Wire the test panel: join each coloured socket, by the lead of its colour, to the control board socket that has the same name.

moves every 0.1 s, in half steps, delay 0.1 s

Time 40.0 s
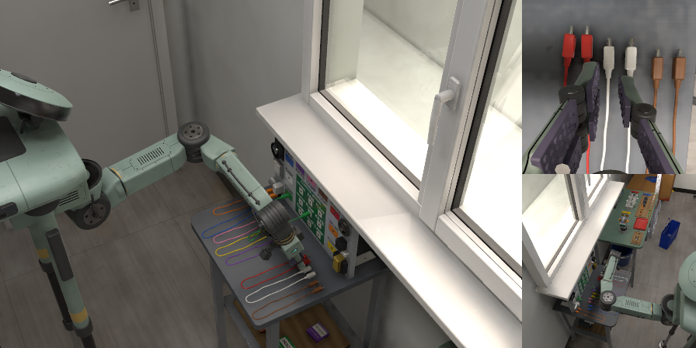C542 R527880579529594517549500413017e452815638

R511538506e503520500
R506516502
hold
hold
hold
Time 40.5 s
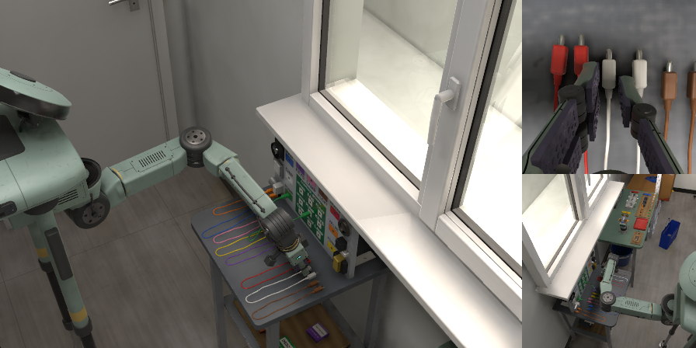C542 R530887581529594517548500412017e453818638

R502502501500500500483
hold
hold
hold
hold
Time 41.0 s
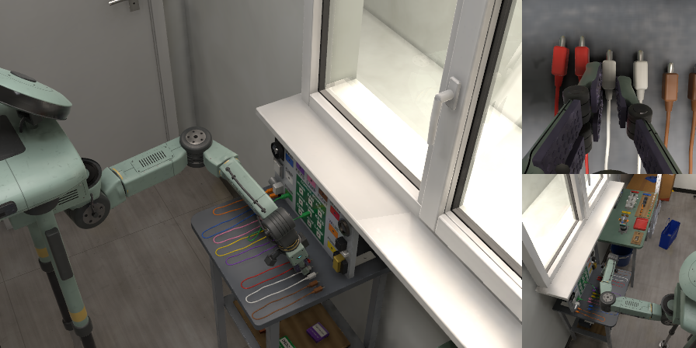C542 R530887581529594517548501412012e453818638

hold
hold
hold
R488472498
R477442502500500497500
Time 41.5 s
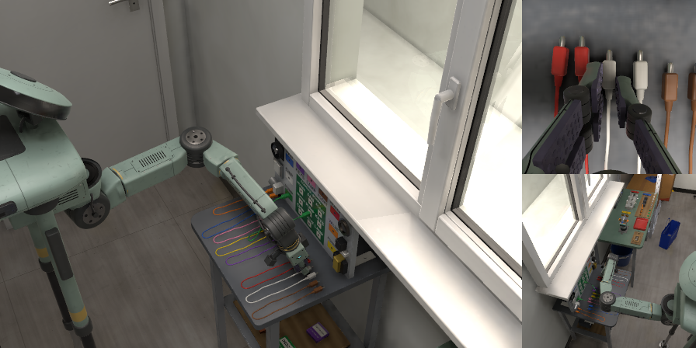C542 R530887581529594517548501412011e453818638

R469426531
R465432564e451460553
R463442586500500500500e435458563
R464446594
R464448597503500500500
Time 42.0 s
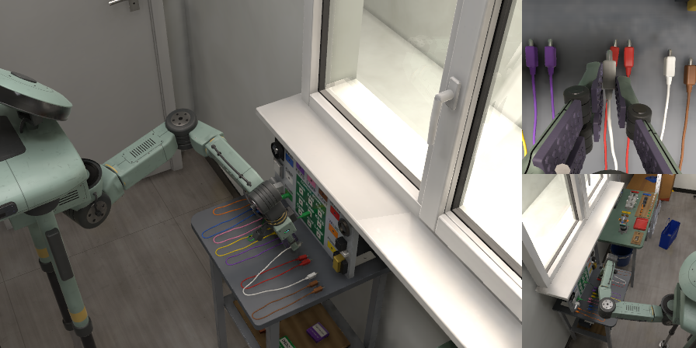C542 R521870594532593516548499412011e443810648

R464450597503500500500
R465460598e423482553
R471474601501500498500e426488545
R491514589e445510535
R510556576501500498500e471534523
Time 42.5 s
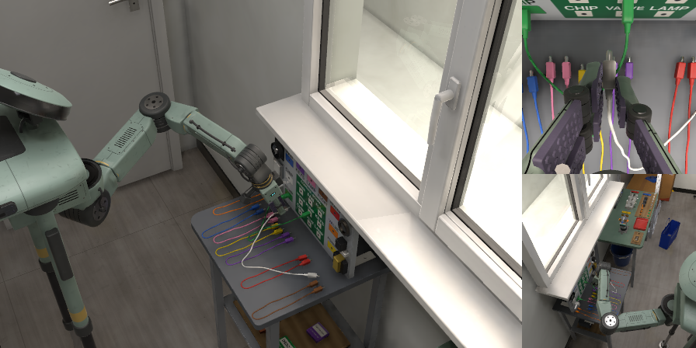C542 R513860619533593518547500412011e423805663

R526584553e497546510
R530590533501500498500e507546504
R527574514
R519554508501500498500
R510526503
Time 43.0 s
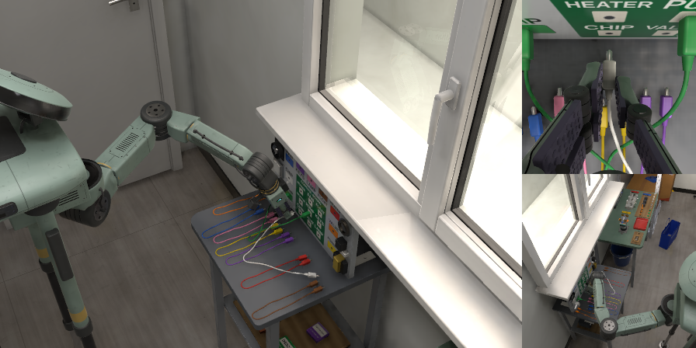C542 R519879629533593518547500412011e421815665

hold
R500500500
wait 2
R506500502
R511500506
R513500506
